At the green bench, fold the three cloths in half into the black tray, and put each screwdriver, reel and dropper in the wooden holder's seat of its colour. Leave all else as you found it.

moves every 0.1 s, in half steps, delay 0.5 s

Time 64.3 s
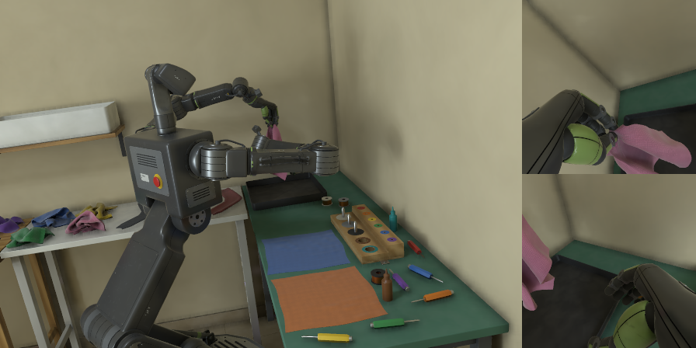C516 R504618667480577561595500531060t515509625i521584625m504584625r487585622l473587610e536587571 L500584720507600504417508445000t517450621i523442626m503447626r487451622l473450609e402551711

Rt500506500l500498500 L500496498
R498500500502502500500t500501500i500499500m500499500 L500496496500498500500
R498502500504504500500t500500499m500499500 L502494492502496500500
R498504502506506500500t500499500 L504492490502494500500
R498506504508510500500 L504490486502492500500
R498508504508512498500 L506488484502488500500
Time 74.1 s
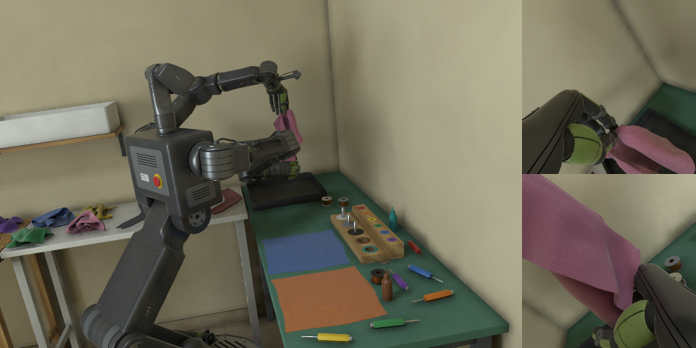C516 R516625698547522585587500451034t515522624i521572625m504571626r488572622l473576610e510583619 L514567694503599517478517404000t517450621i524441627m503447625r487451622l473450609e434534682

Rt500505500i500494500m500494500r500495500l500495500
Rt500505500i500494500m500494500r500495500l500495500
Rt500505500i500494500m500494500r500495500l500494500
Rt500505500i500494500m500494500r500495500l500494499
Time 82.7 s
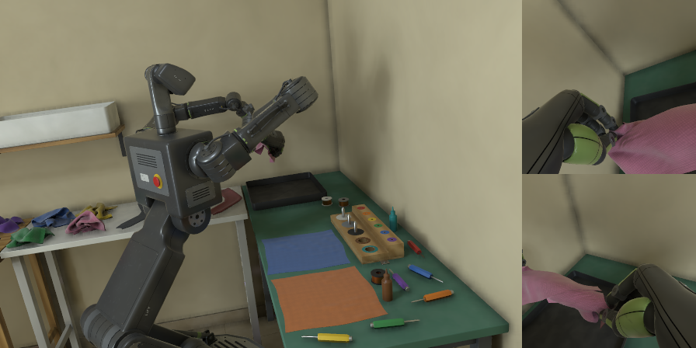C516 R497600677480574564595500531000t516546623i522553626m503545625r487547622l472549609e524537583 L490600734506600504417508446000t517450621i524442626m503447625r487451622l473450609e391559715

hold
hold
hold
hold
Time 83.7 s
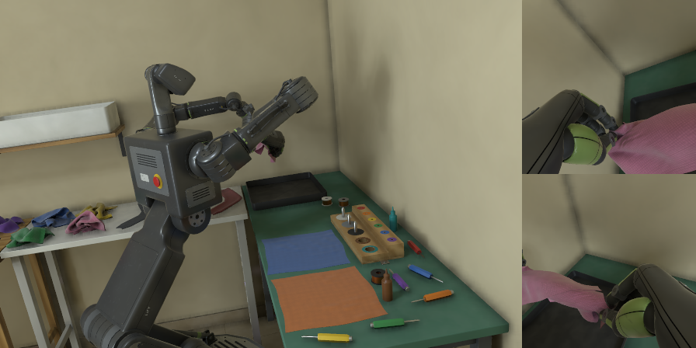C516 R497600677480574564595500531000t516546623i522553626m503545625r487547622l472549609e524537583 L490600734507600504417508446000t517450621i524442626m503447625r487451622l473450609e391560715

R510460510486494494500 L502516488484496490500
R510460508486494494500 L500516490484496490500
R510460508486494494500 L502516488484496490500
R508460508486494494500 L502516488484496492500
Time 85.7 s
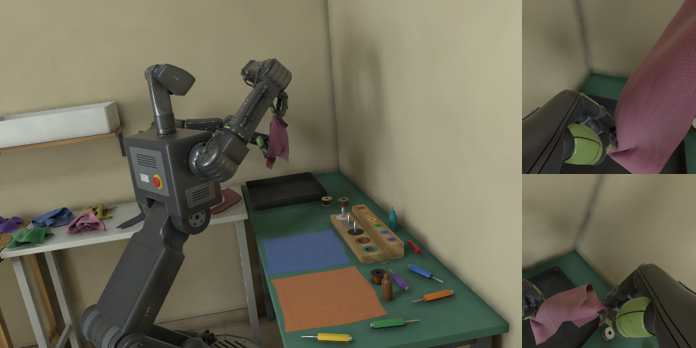C516 R506568689492599514587500550000t516547623i522554627m503545625r487547622l472549609e506523595 L496616715537583459426500432000t516450621i524442626m503447626r487451622l473450609e384574717

hold
hold
hold
hold
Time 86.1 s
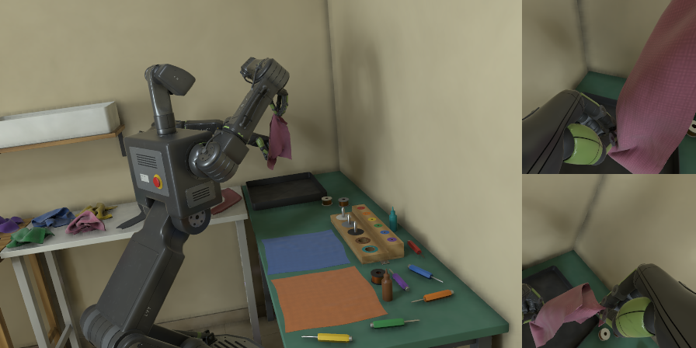C516 R506567690493599512586500551000t516547623i522554627m503545625r487547622l472549609e505523596 L496616713538582457427499432000t516450621i524442626m503447626r487451622l473450609e384574717

Lt503480488i496519492m502506496r500496501l499496501
Lt500505500i497501498m501491499r499485501l497485502
Lt499530504i498484499m501477500r499475501l499474501
Lt498537505i499481499m501480501r500474500l501475499
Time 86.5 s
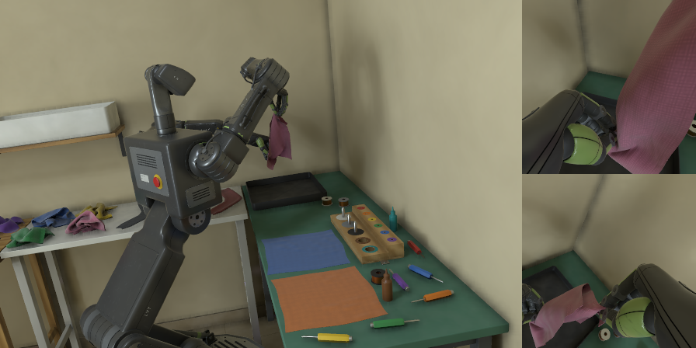C516 R506567690493599512586500551000t516547623i522554627m503545625r487547622l472549609e505523596 L496616713538582457427498432000t516450621i524442626m503447626r487451622l473450609e384574717

Lt498535502i499482499m501481500r501485499
Lt499514500i500492500m500491500r501493498l501493499
Lt500503500m500496500
Li500501500
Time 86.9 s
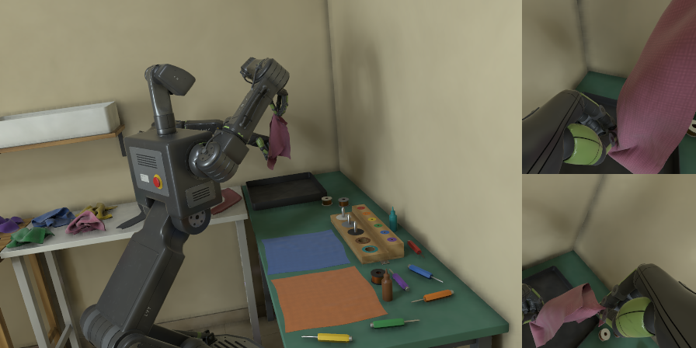C516 R506567690493599512586500551000t516547623i522554627m503545625r487547622l472549609e505523596 L496616713538582457427498432000t517449620i522439627m503445625r487446623l471444610e384574717

hold
Lt500499500
L500498498
hold
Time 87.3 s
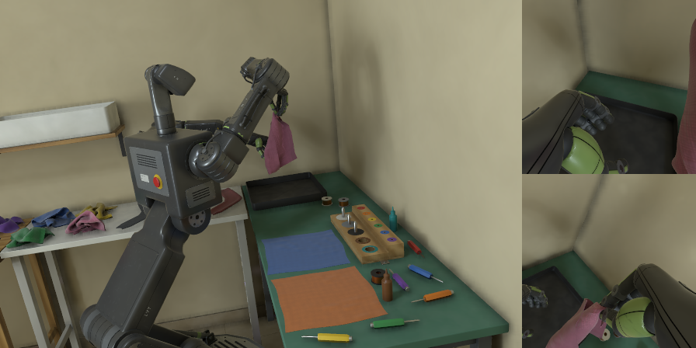C516 R507567690493599513586499551000t516547623i522554627m503545625r487547622l472549609e505523596 L496617713538582457427498432052t515488624i521420625m504421625r487421622l472419610e384574717

hold
hold
L500498500
L498496502500500498500
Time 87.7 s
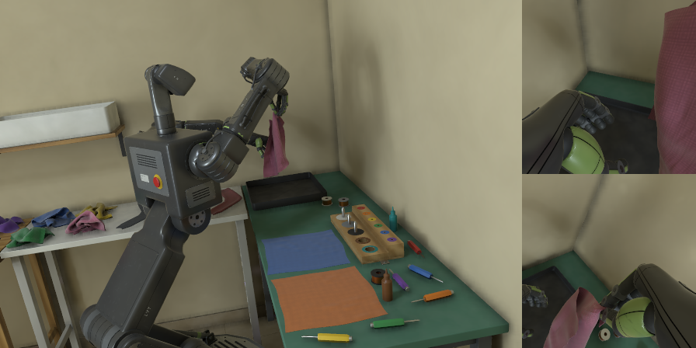C516 R506567690493599513586500551000t516547623i522554627m503545625r487547622l472549609e505523596 L496617713538582457427498432051t515486624i521421625m504420625r487420621l472418610e384574717

L494496504
L488496508498500498500
L484496516498498496500
L480496520496498496500
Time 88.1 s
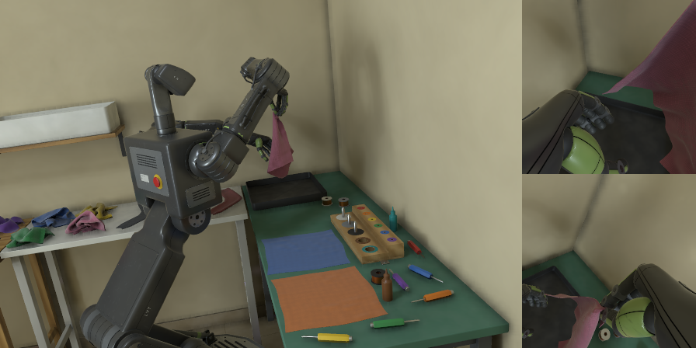C516 R506567690493599513586500551000t516547623i522554627m503545625r487547622l472549609e505523596 L496617714538582457427499432050t515486624i521421625m504420625r487420621l472418610e384574717

L478496522496498496500
L476496526496498496500
L476496526496498496500
L474496526494498496500
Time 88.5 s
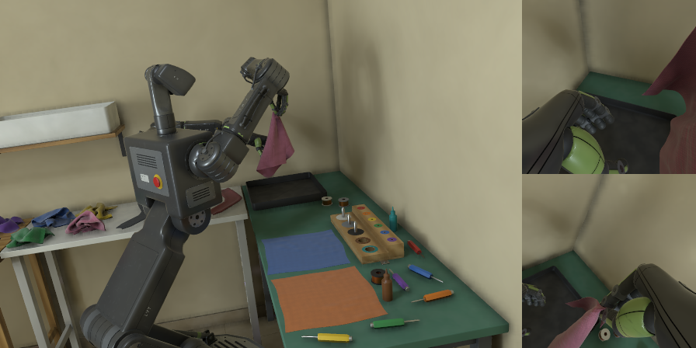C516 R507567690493599513586500551000t516547623i522554627m503545625r487547622l472549609e505523596 L495616715539581457427499432050t515486624i521421625m504420625r487420621l472418610e382575717

L476496522496498496500
L480496520496498496500
L486496514
L490498508498500498500
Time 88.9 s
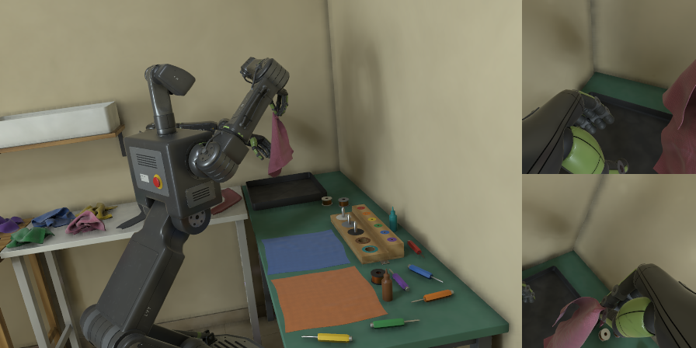C516 R506567690493599513586500551000t516547623i522554627m503545625r487547622l472549609e505523596 L491616721543579455428499431050t515486624i521421625m504420625r487420621l472418610e377576717

hold
hold
hold
hold
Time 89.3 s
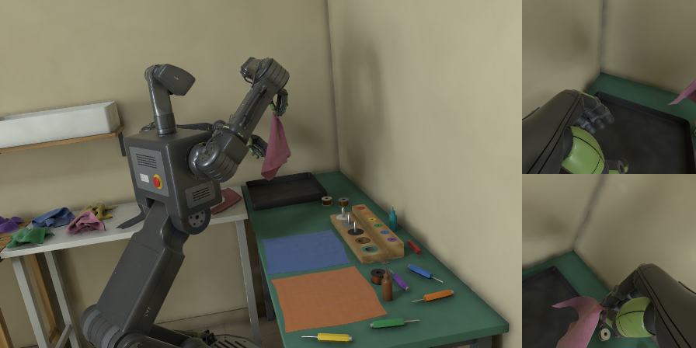C516 R506567690493599513586500551000t516547623i522554627m503545625r487547622l472549609e505523596 L486615726546575453429499429050t515486624i521421625m504420625r487420621l472418610e372578716

hold
hold
hold
hold
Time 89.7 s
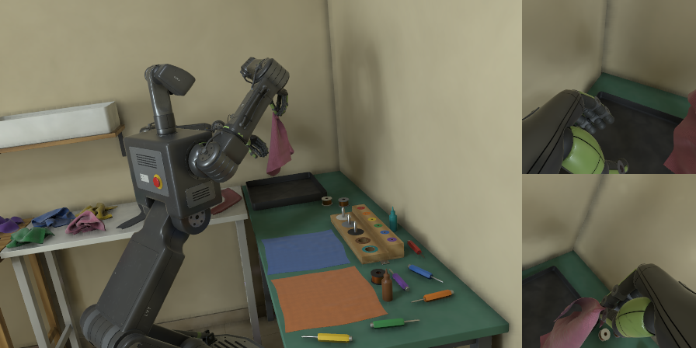C516 R506567690493599513586500551000t516547623i522554627m503545625r487547622l472549609e505523596 L484616728547574452429499429050t515486624i521421625m504420625r487420621l472418610e371579716

hold
hold
hold
hold
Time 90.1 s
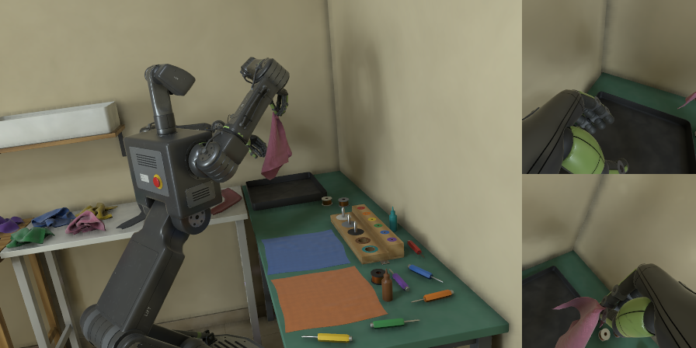C516 R507567690493599513586500551000t516547623i522554627m503545625r487547622l472549609e505523596 L484616728546574452429499429050t515486624i521421625m504420625r487420621l472418610e371579716

hold
hold
hold
hold
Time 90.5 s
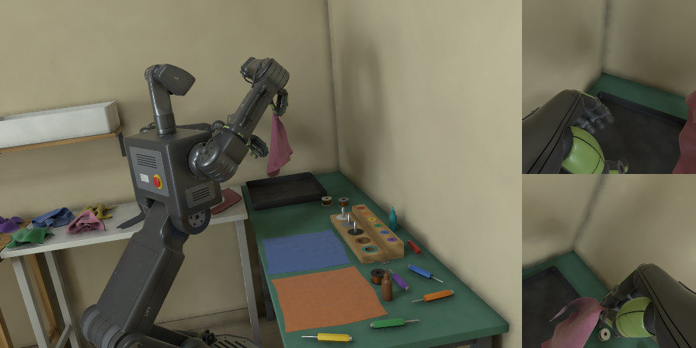C516 R506567690493599513586500551000t516547623i522554627m503545625r487547622l472549609e505523596 L484615728546574452429499430050t515486624i521421625m504420625r487420621l472418610e371579716

hold
hold
hold
hold
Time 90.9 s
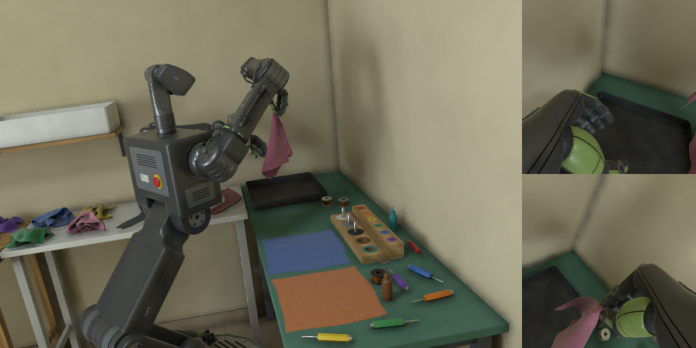C516 R506567690493599513586500551000t516547623i522554627m503545625r487547622l472549609e505523596 L484615728546574452429499430050t515486624i521421625m504420625r487420621l472418610e371579716

hold
hold
hold
hold
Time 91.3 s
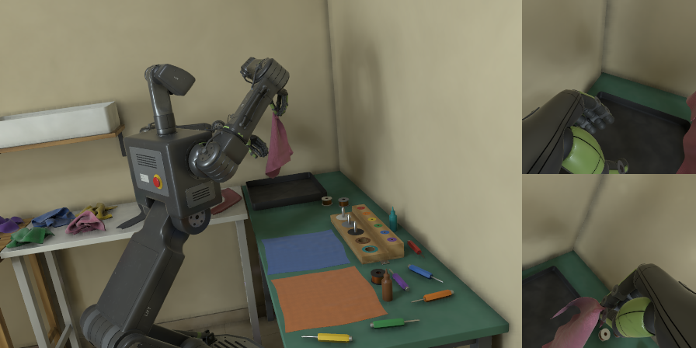C516 R506567690493599513586500551000t516547623i522554627m503545625r487547622l472549609e505523596 L484616728546574452429499430050t515486624i521421625m504420625r487420621l472418610e371579716

hold
hold
hold
hold
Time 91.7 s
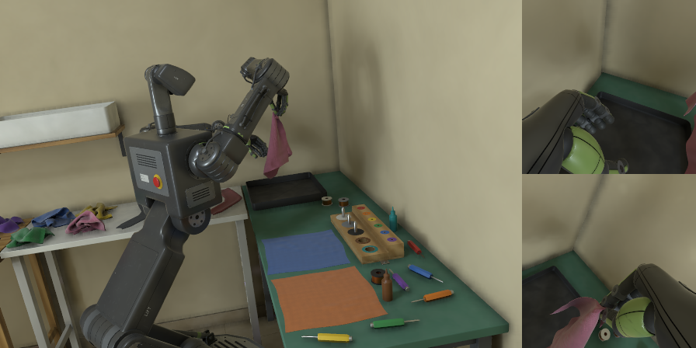C516 R506567690493599513586500551000t516547623i522554627m503545625r487547622l472549609e505523596 L484616728546574452429499430050t515486624i521421625m504420625r487420621l472418610e371579716

hold
hold
hold
hold
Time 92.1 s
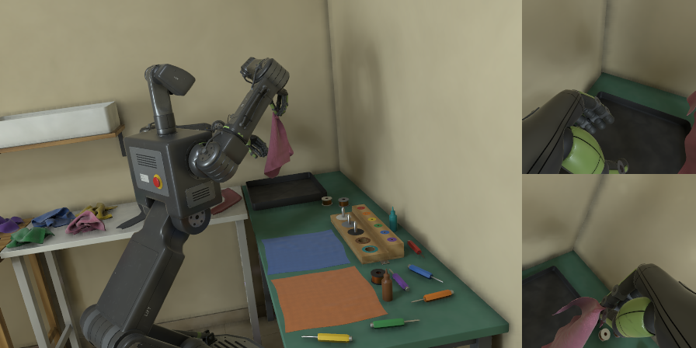C516 R506567690493599513586500551000t516547623i522554627m503545625r487547622l472549609e505523596 L484616728546574452429499429050t515486624i521421625m504420625r487420621l472418610e371579716

hold
hold
hold
hold
